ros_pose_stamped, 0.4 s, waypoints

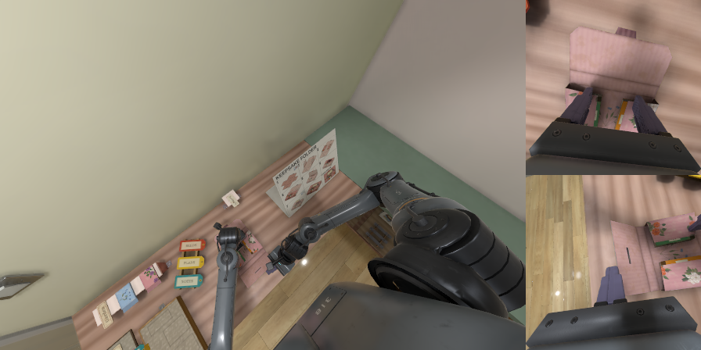R 159 -41 69, -2 59 -81, 100 2 -1, 0. L 349 1 27, 1 0 -100, 2 -100 0, 72. Base. Camera 207 -40 922, 33 -29 -90, -65 -76 0
right_pose: {position: {x: 0.1590, y: -0.0406, z: 0.0692}, orientation: {x: -0.669, y: -0.676, z: -0.211, w: 0.224}}
right_gripper: {position: 0.0000}
left_pose: {position: {x: 0.3489, y: 0.0013, z: 0.0273}, orientation: {x: 1.000, y: 0.012, z: 0.003, w: 0.001}}
left_gripper: {position: 0.0720}
base: {forward: 0.0000, left: 0.0000, turn_left: 0.000}

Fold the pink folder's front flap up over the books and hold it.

right_pose: {position: {x: 0.2097, y: -0.0396, z: 0.0869}, orientation: {x: -0.670, y: -0.676, z: -0.217, w: 0.219}}
left_pose: {position: {x: 0.3458, y: 0.0040, z: 0.0192}, orientation: {x: 1.000, y: 0.012, z: 0.001, w: 0.000}}
left_gripper: {position: 0.0721}
